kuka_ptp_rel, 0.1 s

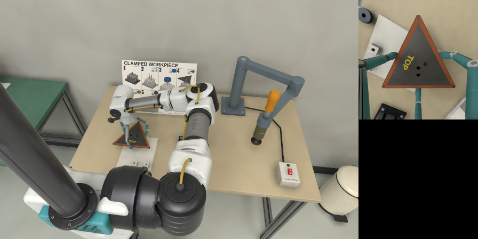R joints 84 9 -108 95 81 -71 89, 516 101 58, 0 0 -100, 100 -1 0, 109, tips 0 -61 199, 54 31 200, -52 30 199. Torso joints 482. Base. Camera -166 -232 1016, 65 9 -75, 13 -99 -1

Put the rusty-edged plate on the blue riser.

PTP_REL {A1 1.31, A2 1.36, A3 0.52, A4 1.71, A5 0.94, A6 -0.63, A7 -0.04}
GRIP(94.7)
